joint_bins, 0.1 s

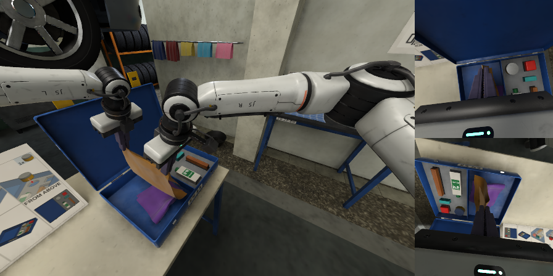R joints 106 13 -95 98 -88 68 -145, 458 77 227, 23 29 -93, -78 62 0, 3. L joints 116 27 -118 80 -87 82 -80, 595 245 227, 24 29 -92, 78 -63 0, 3. Torso joints 375. Base. Camera 157 -12 559, 80 -11 -59, -13 -99 0

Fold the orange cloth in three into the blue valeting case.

128 122 127 131 124 127 138 8 131 138 126 142 125 127 133 9 128 128 128 128
